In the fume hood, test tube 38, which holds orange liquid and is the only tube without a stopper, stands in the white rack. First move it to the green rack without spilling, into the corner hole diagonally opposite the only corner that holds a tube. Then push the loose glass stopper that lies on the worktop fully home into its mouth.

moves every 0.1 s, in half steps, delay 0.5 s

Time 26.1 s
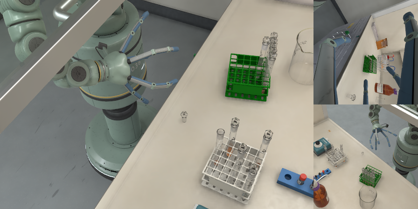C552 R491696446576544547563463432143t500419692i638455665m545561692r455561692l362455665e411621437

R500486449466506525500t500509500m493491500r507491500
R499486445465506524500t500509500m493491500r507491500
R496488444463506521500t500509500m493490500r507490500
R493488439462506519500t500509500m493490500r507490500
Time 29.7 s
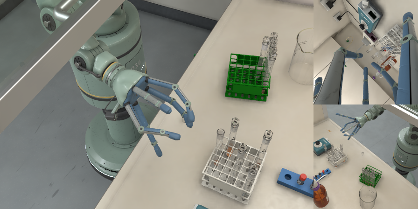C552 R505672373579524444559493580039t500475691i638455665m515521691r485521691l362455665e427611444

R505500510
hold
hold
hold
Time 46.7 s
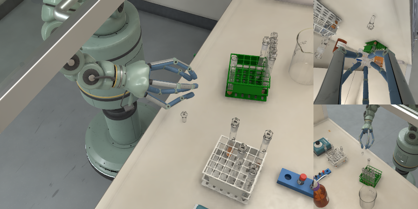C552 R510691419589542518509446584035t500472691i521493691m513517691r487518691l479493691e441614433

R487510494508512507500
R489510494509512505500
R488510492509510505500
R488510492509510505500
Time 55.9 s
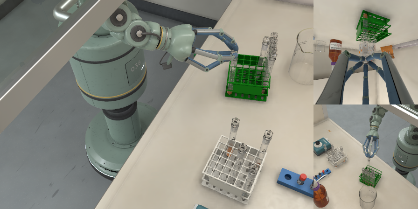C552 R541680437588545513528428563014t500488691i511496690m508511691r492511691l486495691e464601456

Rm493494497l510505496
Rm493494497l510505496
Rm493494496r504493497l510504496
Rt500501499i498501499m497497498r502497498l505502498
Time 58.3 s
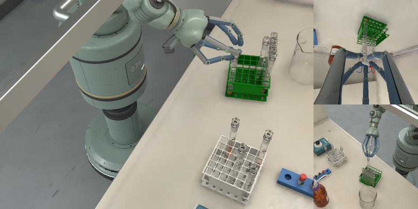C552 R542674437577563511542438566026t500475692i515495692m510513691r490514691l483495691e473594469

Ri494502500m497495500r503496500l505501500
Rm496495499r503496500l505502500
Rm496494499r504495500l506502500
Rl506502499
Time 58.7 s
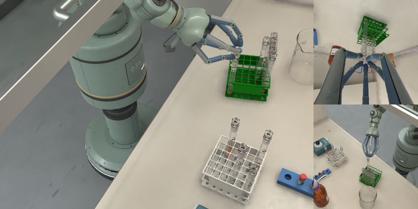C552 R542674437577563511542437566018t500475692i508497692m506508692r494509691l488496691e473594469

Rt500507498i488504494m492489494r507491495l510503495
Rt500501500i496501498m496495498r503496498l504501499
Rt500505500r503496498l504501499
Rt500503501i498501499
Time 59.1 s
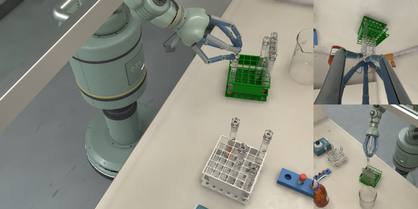C552 R542674437577563511542437566015t500475692i506498693m505507693r495507693l492497692e473594469

Rt500505500
Rt500505500
Rt500505500i498501499
Rt500505500
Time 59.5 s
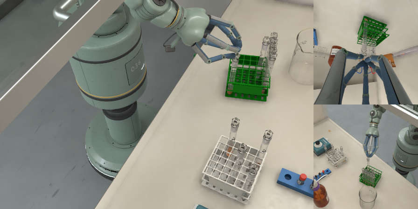C552 R542674437577563511542437566013t500479691i505498693m505507694r496506693l493498693e473594469

Rt500505500
Rt500505500r504495498
Rt500505500
Rt500506500m496494498
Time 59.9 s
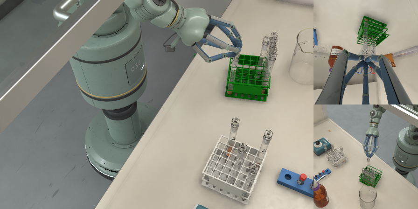C552 R542674437577563511542437566009t500485691i505498693m505507694r495506693l493498693e473594469

Rt500507499
R502502501t500504498i497501498m495493497r504494497l504501498
R503506497t500508496i492503496m492488494r508490495l510503495
R504510495502502501500
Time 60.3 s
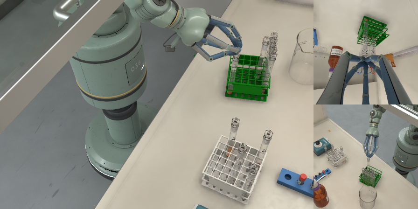C552 R542674437577563511542437566006t500489692i506498693m505507694r495506693l493498693e473594469

R503510497l509503496
R500510500i493502497
R498510499
R498512499t500518492i477507487m482475485r517477486l524508487
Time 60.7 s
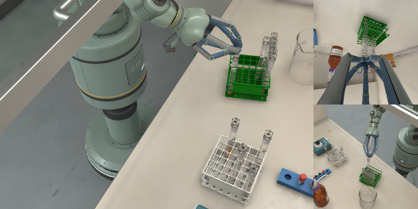C552 R543675437577563511542437566005t500491693i506498692m505507694r496506693l493498693e473594469

R498512499t500533482i458514472m470459469r529460470l544514471
R498514499t500543473i445518456m462448452r537449453l557519455
R497514501m463449453r536450454
R497516501
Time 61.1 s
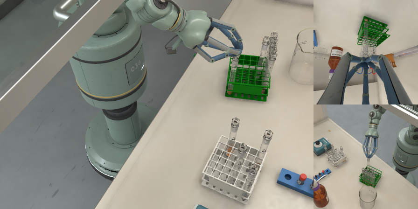C552 R543676436577563511542437565003t500492692i505498692m505506694r496506693l493498692e474595468

R498516499499500502500m464450453
R498518499
R500518500i446518458r535452454l557518456
R500520500
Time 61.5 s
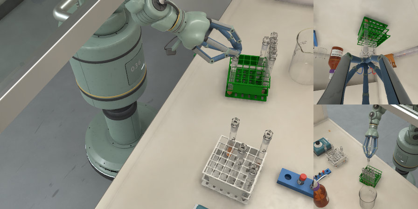C552 R543677436577562511542437565000t500494690i503499690m503505693r497504692l495498691e473595467

R498524499
hold
hold
R500524500
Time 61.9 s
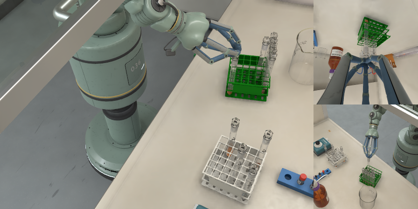C552 R543677436578562511541437565000t500495690i502499690m503505693r497504692l495498691e473596467

hold
hold
R500510500t500539476i449517461m466453456r534454457l554518459
R499494497t500526486i465511478m476466474r524468475l538512476
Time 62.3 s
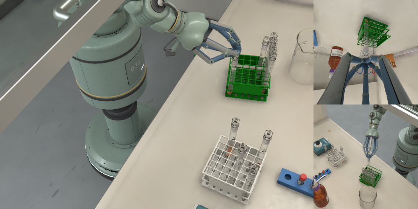C552 R543677436578562511541437565000t500495690i502499690m503505693r497504692l495498691e473596467

R494476494502498501500t500503498i495502496m495493493r504494494l507502495
R480462489501496496500t500486501i516495501m508511498r491512499l486496500
R456464481500492494500t500484501i519494501m510513499r490514499l483495500
R438472471501488490500e442494447
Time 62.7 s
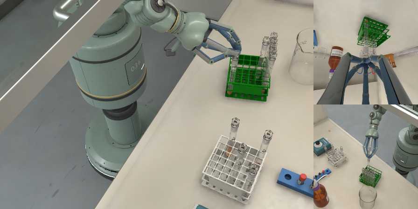C552 R543677436578562511541437565000t500495690i502499690m503505693r497504692l495498691e473596467

R429478466504486489500e434500434
R433480467503486491500e439504437
R448484478501488492500
R465492484502492494500
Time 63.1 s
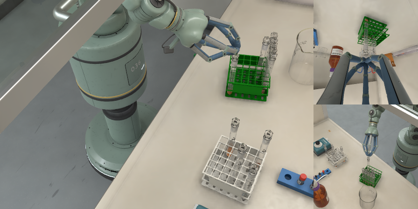C552 R540672435578562513540436566012t500487691i509497690m507510691r493509691l490497690e470593466

R484496492
hold
hold
hold
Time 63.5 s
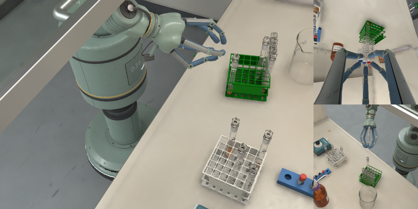C552 R526666429580556521529433568034t500477692i522493691m514519692r487518691l478493691e457593454

hold
hold
hold
hold
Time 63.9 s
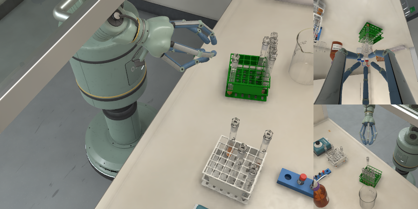C552 R522666428580555524526432568034t500477692i522493691m514519692r487518691l478493691e455594451

hold
hold
hold
hold
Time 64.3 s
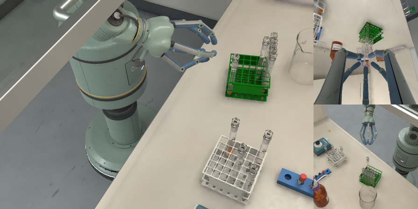C552 R522666427580555524526432568034t500477692i522493691m514519692r487518691l478493691e455594452

hold
hold
hold
hold
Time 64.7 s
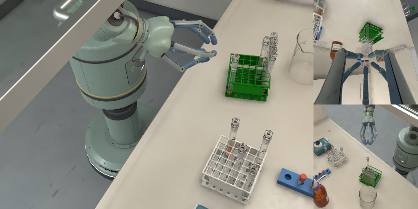C552 R522666427580555524526432568034t500477692i522493691m514519692r487518691l478493691e455594452

hold
hold
hold
hold
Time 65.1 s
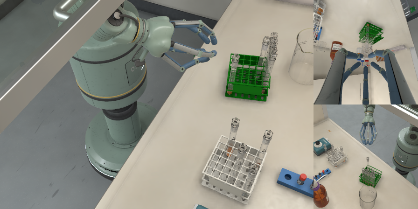C552 R522666427580555524526432568034t500477692i522493691m514519692r487518691l478493691e455594452

hold
hold
hold
hold
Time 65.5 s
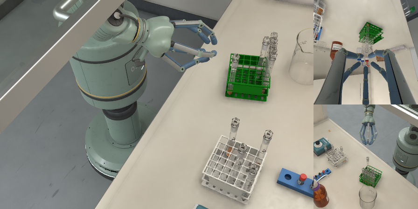C552 R522666427580555524526432568034t500477692i522493691m514519692r487518691l478493691e455594452

done
